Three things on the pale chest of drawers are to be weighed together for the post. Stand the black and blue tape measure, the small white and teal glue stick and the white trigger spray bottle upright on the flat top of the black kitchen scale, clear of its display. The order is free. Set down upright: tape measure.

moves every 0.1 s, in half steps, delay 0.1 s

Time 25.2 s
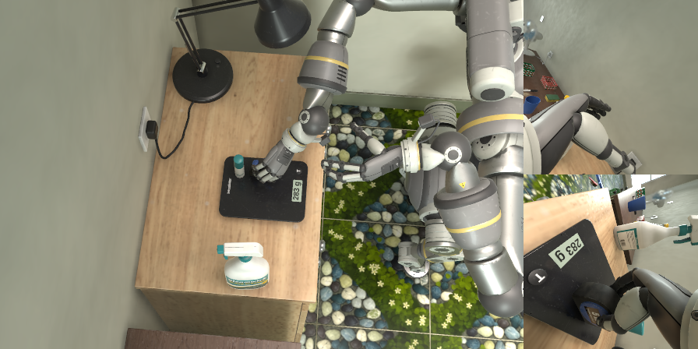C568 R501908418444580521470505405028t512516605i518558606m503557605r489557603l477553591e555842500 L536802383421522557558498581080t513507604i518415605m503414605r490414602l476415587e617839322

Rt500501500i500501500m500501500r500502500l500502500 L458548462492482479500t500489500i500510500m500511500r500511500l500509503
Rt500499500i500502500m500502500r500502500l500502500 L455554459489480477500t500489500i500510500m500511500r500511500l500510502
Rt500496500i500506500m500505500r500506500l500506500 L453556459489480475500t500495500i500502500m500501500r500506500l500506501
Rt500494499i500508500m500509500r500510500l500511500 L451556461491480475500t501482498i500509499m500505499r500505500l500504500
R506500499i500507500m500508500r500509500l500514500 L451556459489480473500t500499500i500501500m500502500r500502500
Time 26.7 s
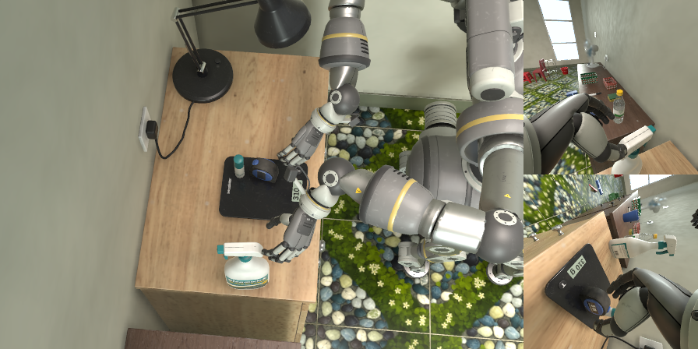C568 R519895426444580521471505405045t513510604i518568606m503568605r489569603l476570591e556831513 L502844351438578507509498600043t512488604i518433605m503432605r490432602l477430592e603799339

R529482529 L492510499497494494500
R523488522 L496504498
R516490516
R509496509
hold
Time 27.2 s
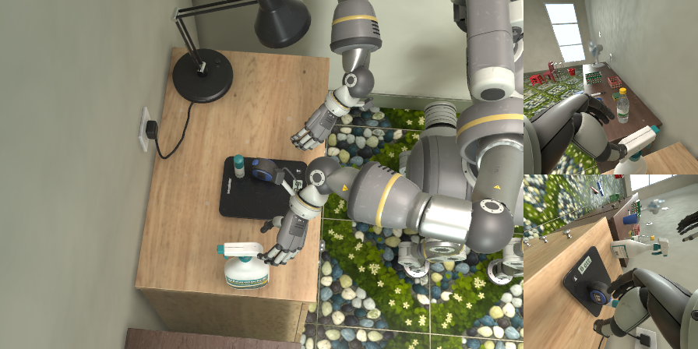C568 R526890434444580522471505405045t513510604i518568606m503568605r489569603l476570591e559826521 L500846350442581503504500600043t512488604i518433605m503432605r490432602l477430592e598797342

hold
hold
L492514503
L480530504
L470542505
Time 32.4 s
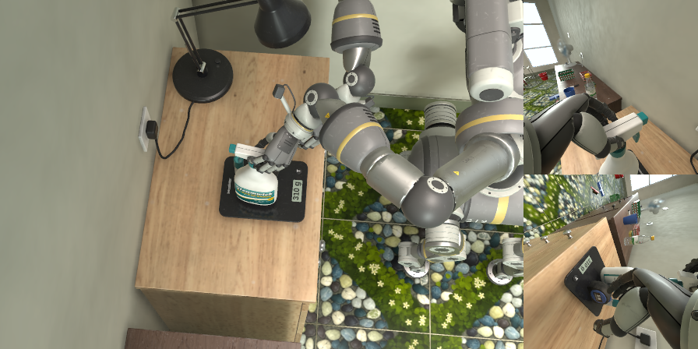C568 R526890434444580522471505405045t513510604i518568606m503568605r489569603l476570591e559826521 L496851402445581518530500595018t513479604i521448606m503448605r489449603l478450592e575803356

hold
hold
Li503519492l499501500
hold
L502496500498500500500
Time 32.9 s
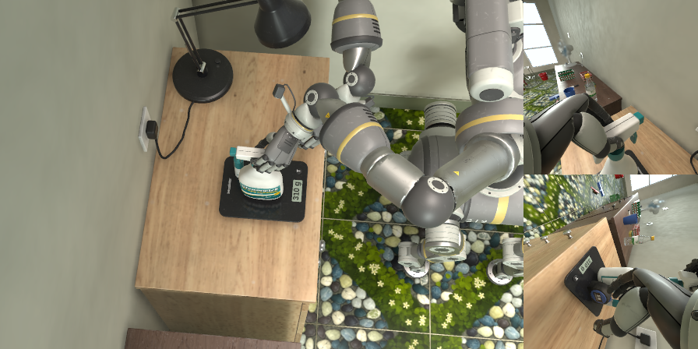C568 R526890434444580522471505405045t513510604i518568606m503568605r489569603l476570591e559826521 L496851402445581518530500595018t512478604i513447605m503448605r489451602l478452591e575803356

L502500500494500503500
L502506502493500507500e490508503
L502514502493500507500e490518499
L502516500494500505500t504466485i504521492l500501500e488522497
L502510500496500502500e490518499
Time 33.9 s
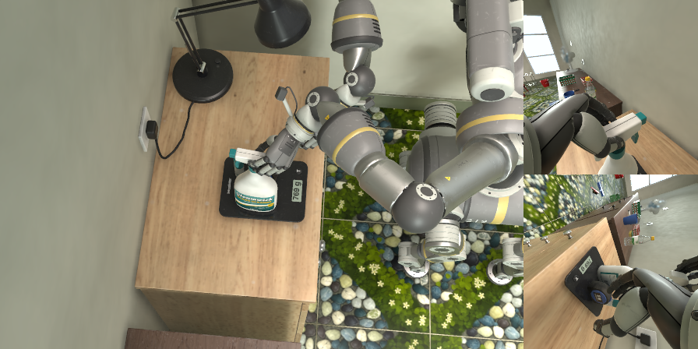C568 R526890434444580522471506405045t513510604i518568606m503568605r489569603l476570591e559826521 L496856402441580512530508595018t513479604i519447606m504448605r490450602l477452592e572809355

hold
hold
L500496500
hold
hold
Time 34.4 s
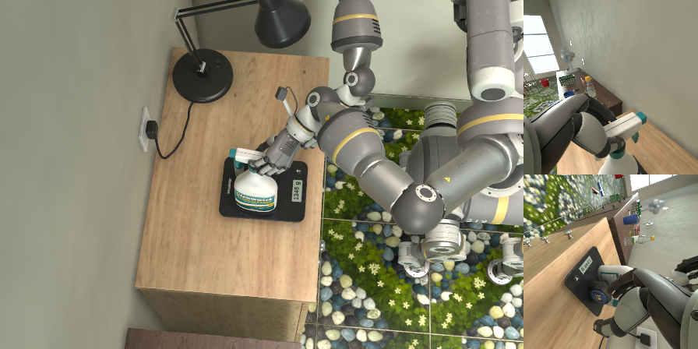C568 R526890434445580522471506405045t513510604i518568606m503568605r489569603l476570591e559827521 L496856402441580512530507595018t513479604i519447606m504448605r490450602l477452592e572809355

hold
hold
L502496500
hold
Lt502466485i497521490m500506498l501501500
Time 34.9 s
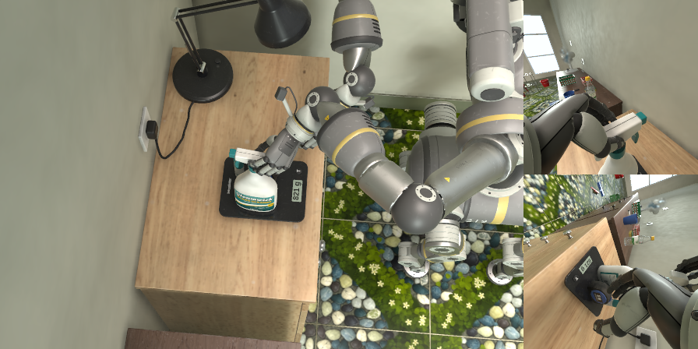C568 R526890434444580522471505405045t513510604i518568606m503568605r489569603l476570591e559826521 L496856402441580512530507595018t513479604i519447606m504448605r490450602l477452592e572809355

hold
hold
hold
Lt503464484i491520490m500504498l500503499
hold
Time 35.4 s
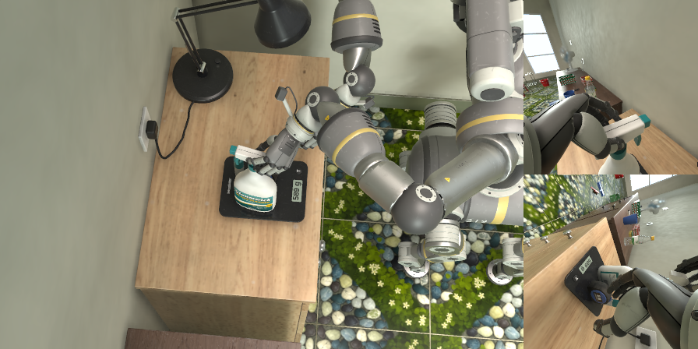C568 R526890434444580522471505405045t513510604i518568606m503568605r489569603l476570591e559826521 L496856402442580512530507595018t513480605i526450605m503449605r490450602l478450592e572809355

L502496500
Lt506465484i500520491m501505498
Li502519492
L500504500t506467487i502518493r501504499l500501500
Lt502485496i501508497m500502499r500502500
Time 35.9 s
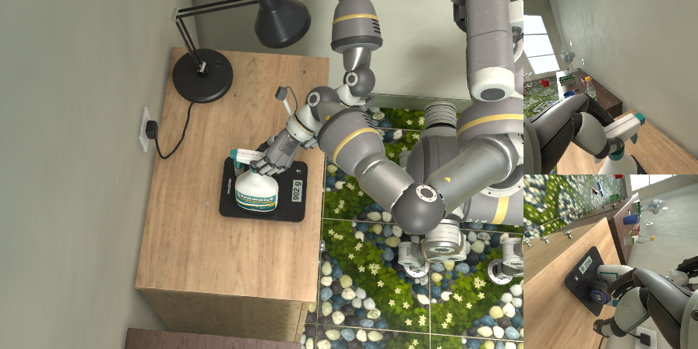C568 R526890434444580522471505405045t513510604i518568606m503568605r489569603l476570591e559826521 L496855402441580512530508595018t511479604i514448605m503449605r489451602l478452591e572809355

Lt499500500i499500500m499500500r500499500l500499500
Lt499501500i499500500m499500500
Li499500500m500499500r500499500
Lt499500500i499500500m500499500r500499500l500498500
Lt499501500i500498500m500498500r500498500l500497500
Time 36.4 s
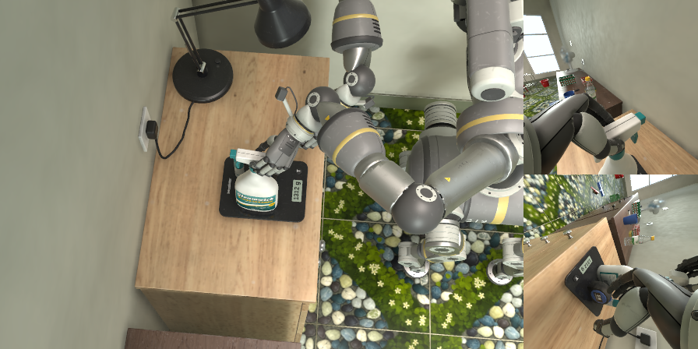C568 R526890434445580522471505405045t513510604i518568606m503568605r489569603l476570591e559826521 L496856402441580512530508595022t512481605i514446605m503447605r490449602l478452591e572809355

Lt499504499i500494499m500494500r500494500l500493500
Lt501506499i502490499m500491500r500491500l499488500
Lt501505500i502488499m500490500r500491500l499488501
Li503490499r500491500l499489500
Li503497500l500493500
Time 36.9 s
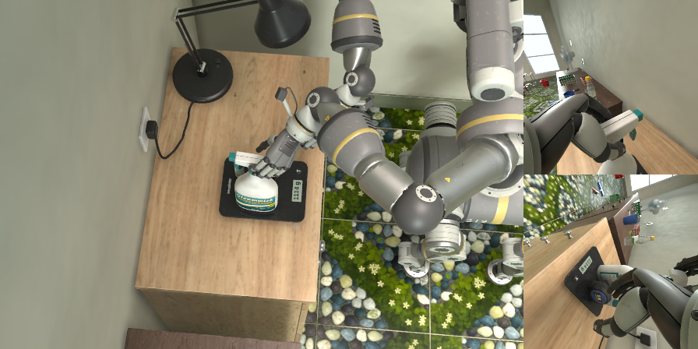C568 R526890434444580522471505405045t513510604i518568606m503568605r489569603l476570591e559826521 L496856402441580512530507595037t512486604i515436605m503438605r489441602l477440592e572809355

L500498500t501499500i502502501
L504496500
L510490499
L520478496
L529464493
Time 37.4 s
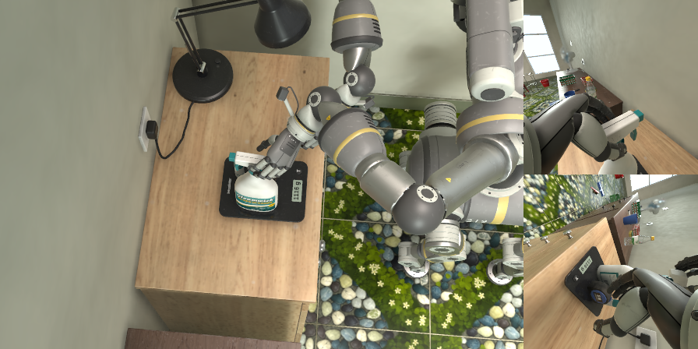C568 R526890434444580522471505405045t513510604i518568606m503568605r489569603l476570591e559826521 L497855401441580512530507595040t513487604i518434605m503435605r489435602l477433592e572809354

L542456483
L553454470
L556460458
L555468454
L550476458
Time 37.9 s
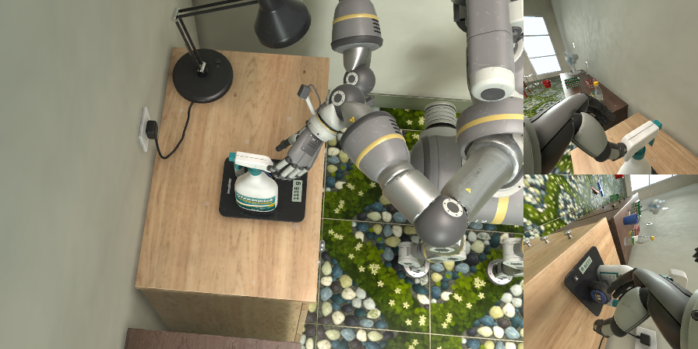C568 R526890434444580522471505405045t513510604i518568606m503568605r489569603l476570591e559826521 L509844396441580512530507595039t513487604i518434605m503435605r489435602l477433592e583807346

L540478465
L529482475
L522488481
L513494490
hold
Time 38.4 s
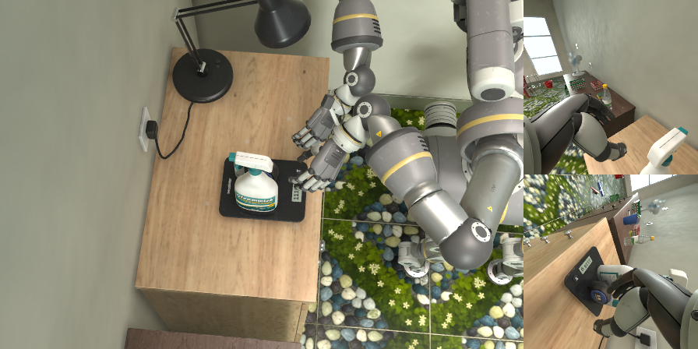C568 R526890434444580522471505405045t513510604i518568606m503568605r489569603l476570591e559826521 L519839387441580512530507595039t513487604i518434605m503435605r489435602l477433592e593810337

L500498500
hold
hold
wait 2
L498502500
hold
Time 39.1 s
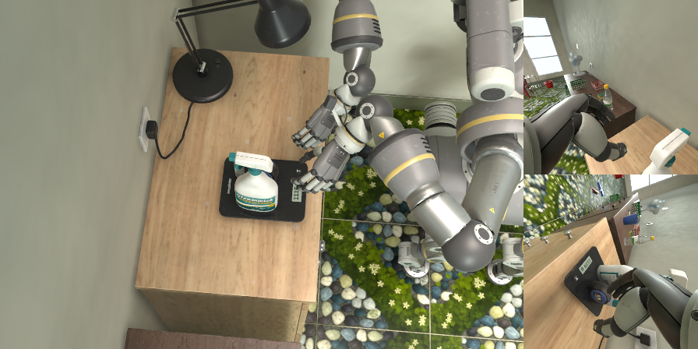C568 R526890434444580522471505405045t513510604i518568606m503568605r489569603l476570591e559826521 L519839387441580512530507595039t513487604i518434605m503435605r489435602l477433592e593810337

hold
hold
hold
hold
hold
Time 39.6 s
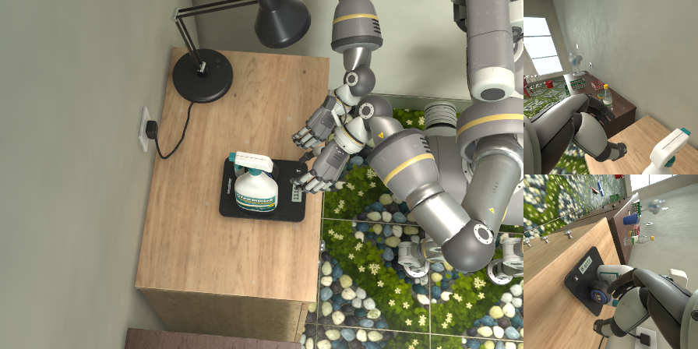C568 R526890434444580522471505405045t513510604i518568606m503568605r489569603l476570591e559826521 L519839387441580512530507595039t513487604i518434605m503435605r489435602l477433592e593810337

hold
hold
hold
hold
hold
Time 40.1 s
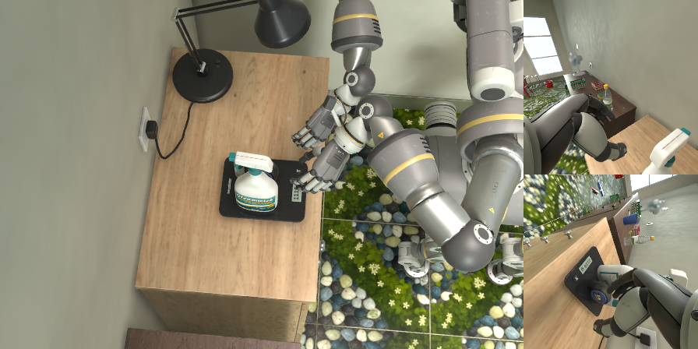C568 R526890434444580522471505405045t513510604i518568606m503568605r489569603l476570591e559826521 L519839387441580512530507595039t513487604i518434605m503435605r489435602l477433592e593810337

done
